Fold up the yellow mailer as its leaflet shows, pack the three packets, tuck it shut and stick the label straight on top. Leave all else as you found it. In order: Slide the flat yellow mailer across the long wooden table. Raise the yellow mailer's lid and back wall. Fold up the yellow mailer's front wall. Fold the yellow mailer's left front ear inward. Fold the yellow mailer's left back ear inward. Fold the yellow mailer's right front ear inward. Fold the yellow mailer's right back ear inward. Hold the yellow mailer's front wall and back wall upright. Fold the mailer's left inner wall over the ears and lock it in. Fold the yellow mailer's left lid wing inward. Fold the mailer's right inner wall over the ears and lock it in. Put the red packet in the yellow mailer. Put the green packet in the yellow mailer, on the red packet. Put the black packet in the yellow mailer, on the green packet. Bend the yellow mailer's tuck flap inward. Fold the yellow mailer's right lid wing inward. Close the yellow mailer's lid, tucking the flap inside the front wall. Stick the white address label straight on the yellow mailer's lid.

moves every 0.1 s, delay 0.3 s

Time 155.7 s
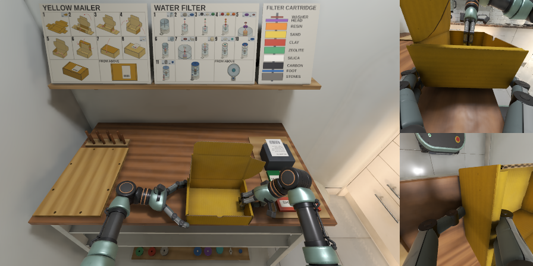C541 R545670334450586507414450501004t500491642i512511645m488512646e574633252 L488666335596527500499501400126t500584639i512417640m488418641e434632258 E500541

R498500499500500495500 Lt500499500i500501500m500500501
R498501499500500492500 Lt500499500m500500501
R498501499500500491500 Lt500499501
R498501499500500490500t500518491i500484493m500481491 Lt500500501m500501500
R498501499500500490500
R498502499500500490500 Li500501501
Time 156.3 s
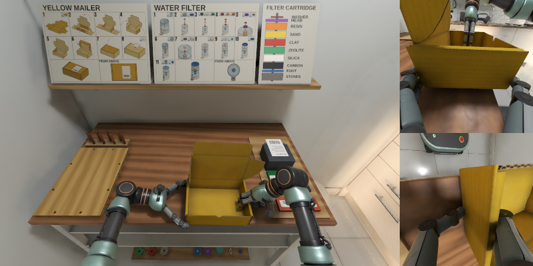C541 R544671334456590507410456501004t500491642i512511645m488512645e570633252 L488667335596528500500500400126t500585639i512416640m488416641e434632258 E500541

R498503499500500490500t500521489i500484493m500481491 Lm500499500
R498503499500500490500
R498504499500500490500 Lt500499500
Lm500501500
R500504499500500497500
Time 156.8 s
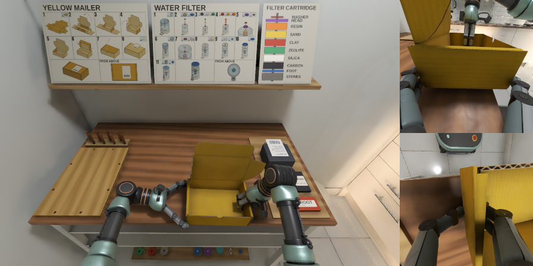C541 R544672334472596507404472501004t500490643i512510644m488511645e560634253 L488667335596527500499500400126t500586639i512416640m488416641e434632258 E500541

Rt500523487
hold
hold
Li500501500
R500503498t500520489i500487495m500484493
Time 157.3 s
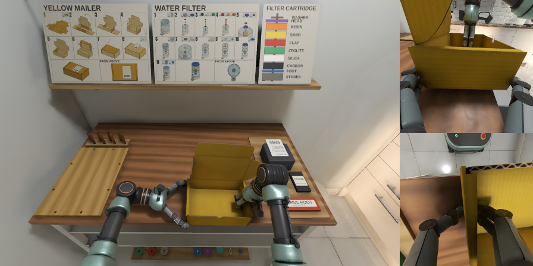C541 R544672335481598507402481500003t500490643i512510644m488510645e555634253 L488667336596527500500501400126t500586639i512415640m488416641e434632259 E500541

Rt500515493i500492497m500488495
R500502498t500510496i500495499m500492497
Rt500504499i500498500m500497499
R499501498t500499500i500501500m500501500
R499500499t500498500i500502500m500502500
R499499499t500501499i500499499m500499499
R499497499t500500499i500501500m500501500
R498496498t500496500i500504500m500504500 Li500501501
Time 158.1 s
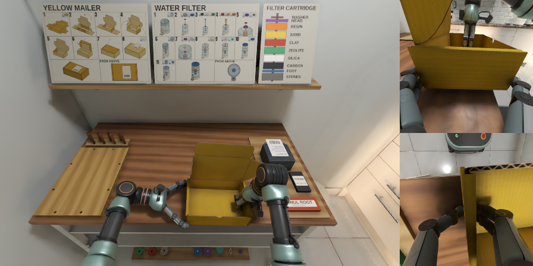C541 R543672335481598507402481500007t500488644i512511644m488512645e554634253 L488667336596527500500501400126t500586639i512416640m488416640e434632258 E500541

R499496498
Rt500497499i500502500
hold
Rt500501500
Rt500500501i500501501m500501501
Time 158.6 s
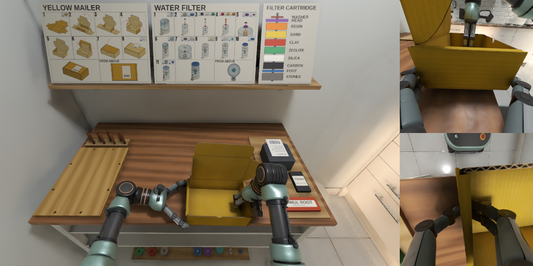C541 R543671334481598507402481500014t500483644i512514644m488515645e553634253 L488667335596527500499500400126t500586639i512415640m488416640e434632258 E500541

Rt500498501i500503501m500503501
Rt500498501i500503501
Rt500498501i500503501
Rt500498501i500503501m500502501
Rt500498501
hold
Rm500501500
Rt500499500
hold
L500501499
L500504499
L500506499
L500507499
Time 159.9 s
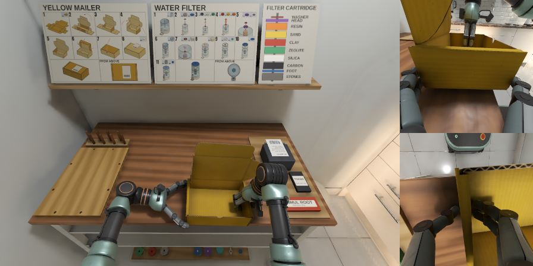C541 R543671334481598507402481500024t500479645i512519646m488520647e553634253 L488667335596527500500501400126t500586639i512416640m488416640e434632258 E500541

L500505499i500501500
Lt500501500i500501500
L501500499t500502499i500498499m500498499
Lt500503498i500496498m500497498
Lt500503497i500496497m500496497
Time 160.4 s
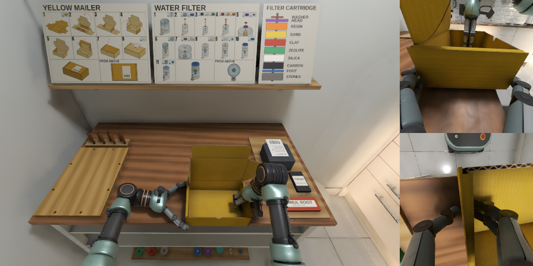C541 R543671334481598507402481500024t500479645i512519646m488520647e553634253 L488670335596527500500500400126t500586639i512416640m488416640e434632259 E500541

Li500497498m500496497
hold
hold
R502490499500501504500 L501495499i500499499
R503474499501501510500 L502489500
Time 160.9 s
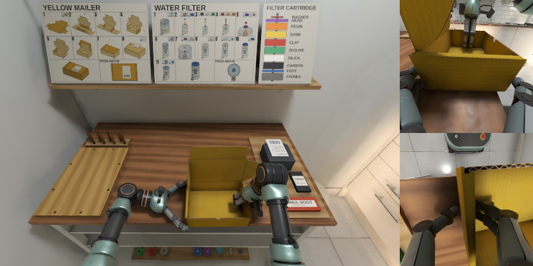C541 R543671334481598507402481500024t500479645i512519646m488520647e553634253 L488670335596527500500501400126t500590636i512412638m488413638e435632259 E500541

R505465500503501516500 L503488500i500501501
R506469500503500522500 Lt500494504i500507504m500506503
R507478501503501527500 Lt500495504i500505504m500505504
R507485501502501530500i500501500 Lt500490507i500510507m500511507
R506492501501501531500t500501500i500500501m500499500 Lt500499501i500501501m500499500
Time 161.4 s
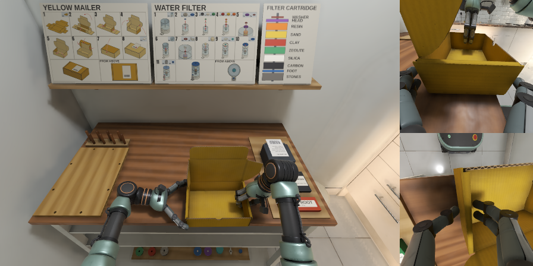C541 R544663334470595509405470501024t500479645i512520646m488520647e562634254 L489667336596528500500501400126t500590635i512411637m488411637e435632258 E500541

R505497501501501531500t500506498i500496499m500495499 L500499500t500489505i500510504m500507503
R504501501501501532500t500501500i500500501m500499500 Lt500477508i500519506m500515505
R504503501501501532500t500505499i500497499m500497499 Lt500472509i500523507m500520506
R503503501502502526500 Lt500470509i500524508m500522507
R501501501501502515500i500497499m500497499
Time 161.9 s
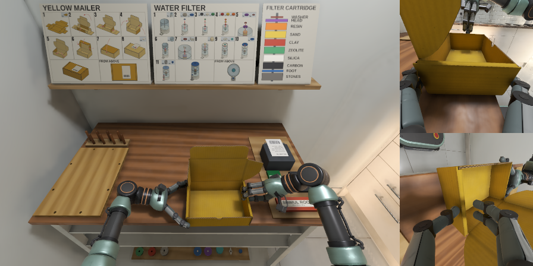C541 R545656336429569512431428501023t500480645i512519646m488519646e588629250 L489667336596528500500500400126t500585639i512416641m488417641e435632258 E500541

Rt500505498i500497499m500497499 Li500523509m500522508
Rt500505498i500497499m500497499
Rt500505498i500496499m500497499 L501499498500501500500
Rt500505499m500497499
Rt500505499i500497499m500497499
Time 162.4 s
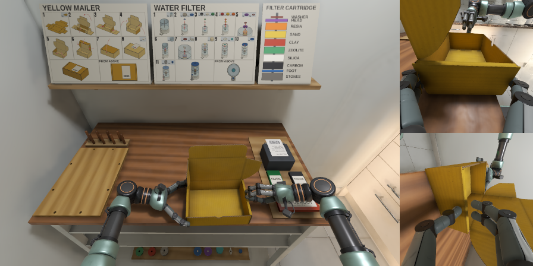C541 R547656336409540515460408501016t500483644i512516646m488516645e593627248 L488667336596528500500500400126t500583640i512418641m488419641e434632259 E500541

R497501499t500494503i500504502m500504502 Lt500472509i500526509m500524508
R497505499501499500500t500492504i500505502
R497509499500498501500t500491504
R498511500500498501500
R499512501500498500500
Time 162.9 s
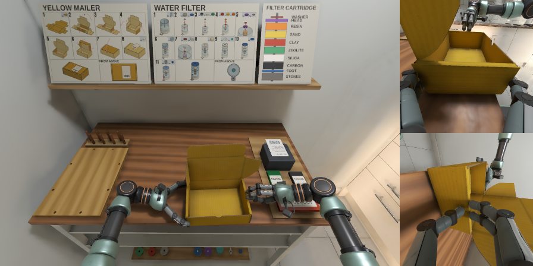C541 R547657336410540515460408501009t500487643i512513645m488513644e593627248 L488667336596528500500500400126t500582640i512418641m488419641e434632259 E500541

R500513501i500499500
R500513500500499499500t500501499
Rt500503499i500493499
Rt500503499i500489498m500492499
R497507499i500486497m500489498
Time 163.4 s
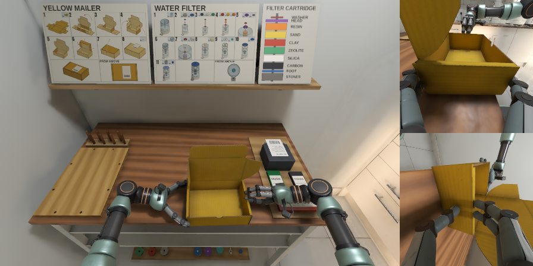C541 R548661338409538513461408499027t500478647i512523648m488521647e591627252 L489667336596528500500500400126t500583640i512418641m488419642e435632259 E500541

Ri500484497m500488498
Ri500482496m500486497
Ri500481496m500485497
Ri500480495m500484497 Lt500473509m500525508
Ri500479495m500484497
